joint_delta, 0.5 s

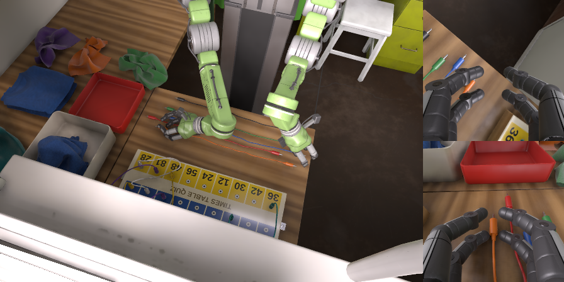R joints -31 -17 71 21 74 139 -24, 419 -218 31, -1 -88 -47, -100 1 0, 14, tips 18 -15 147, 18 15 146, -18 15 146, -18 -14 146. L joints -7 -32 79 63 88 146 -23, 431 285 120, -2 52 -86, 76 56 32, 26, tips 18 21 147, 18 -21 146, -18 -21 147, -18 21 147. Torso joints 669. Base. Camera 911 99 942, -46 -13 -88, -30 95 2

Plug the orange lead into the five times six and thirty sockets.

R501505487505509490510494t500504500i500496500m500497501r500502501 L500502499498500500500499i500500500m500500500r500500499 B500500500
